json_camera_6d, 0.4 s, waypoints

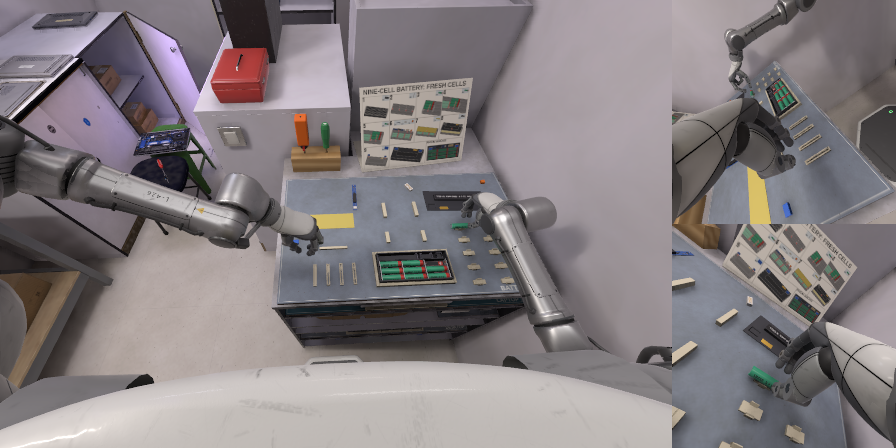R 429 -15 824, 0 49 87, -5 -87 49, 22, tips 15 32 134, 25 69 135, 6 70 135, -11 44 71. L -85 67 678, 0 55 84, -100 2 -2, 12, tips 16 -36 134, 25 -65 135, 6 -65 135, -11 -44 71. Base. Camera 751, 0 -55 -84
{"right": {"position": [0.429, -0.015, 0.824], "rotation": [-0.999, 0.039, -0.025, -0.046, -0.871, 0.489], "gripper": 0.022, "thumb": [0.015, 0.032, 0.134], "index": [0.025, 0.069, 0.135], "middle": [0.006, 0.070, 0.135], "ring": [-0.011, 0.044, 0.071]}, "left": {"position": [-0.085, 0.067, 0.678], "rotation": [0.029, 0.835, -0.549, -1.000, 0.025, -0.015], "gripper": 0.012, "thumb": [0.016, -0.036, 0.134], "index": [0.025, -0.065, 0.135], "middle": [0.006, -0.065, 0.135], "ring": [-0.011, -0.044, 0.071]}, "base": [0.000, 0.000, 0.000]}

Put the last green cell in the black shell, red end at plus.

{"right": {"position": [0.419, -0.004, 0.841], "rotation": [-0.999, 0.039, -0.025, -0.046, -0.871, 0.489], "gripper": 0.026, "thumb": [0.015, 0.030, 0.134], "index": [0.025, 0.071, 0.135], "middle": [0.006, 0.072, 0.135], "ring": [-0.010, 0.043, 0.071]}, "left": {"position": [-0.085, 0.067, 0.678], "rotation": [0.029, 0.835, -0.549, -1.000, 0.025, -0.015], "gripper": 0.012, "thumb": [0.016, -0.037, 0.133], "index": [0.025, -0.064, 0.135], "middle": [0.006, -0.065, 0.135], "ring": [-0.011, -0.044, 0.070]}, "base": [0.000, 0.000, 0.000]}
